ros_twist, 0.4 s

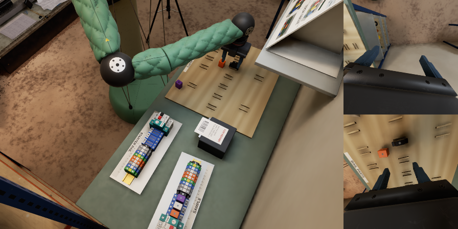R 685 90 100, 0 0 -100, 95 32 0, 63. L 498 549 253, 0 0 -100, 0 100 0, 110. Base. Camera 1075 -625 953, -37 34 -86, 67 74 0

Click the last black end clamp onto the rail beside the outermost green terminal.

right_twist: {linear: {x: -0.013, y: 0.110, z: -0.037}, angular: {x: 0.00, y: 0.00, z: 0.00}}
right_gripper: {position: 0.063}
left_twist: {linear: {x: 0.000, y: 0.000, z: 0.000}, angular: {x: 0.00, y: 0.00, z: 0.00}}
left_gripper: {position: 0.110}
cmd_vel: {linear: {x: 0.000, y: 0.000}, angular: {z: 0.000}}
